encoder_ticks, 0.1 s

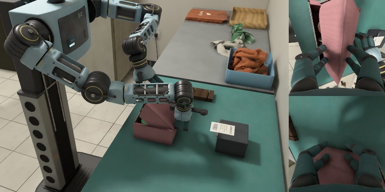R joints 48 -11 -11 45 25 -87 105, 582 -7 52, -1 42 -91, 1 -91 -42, 39, tips 19 -28 131, 19 27 131, -19 27 131, -19 -27 131. L joints 81 22 -94 112 57 -83 -86, 441 -5 151, 37 -6 -93, 93 4 37, 49, tips 18 32 131, 19 -33 131, -19 -32 130, -19 32 131. Torso joints 736. Base. Camera 708 -899 767, -27 79 -55, 95 32 0
2590,1925,1923,2559,2330,1058,3241,39,19,-28,131,19,27,131,-19,27,131,-19,-27,131,2966,2296,982,3319,2699,1098,1067,49,18,32,131,19,-33,131,-19,-32,130,-19,32,131,736,0,0,2048

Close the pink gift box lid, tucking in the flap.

2585,1925,1923,2566,2330,1060,3244,39,19,-27,131,19,27,131,-19,27,132,-19,-28,131,2945,2297,960,3315,2669,1119,1071,47,18,32,131,19,-32,131,-19,-32,131,-19,33,131,736,0,0,2048
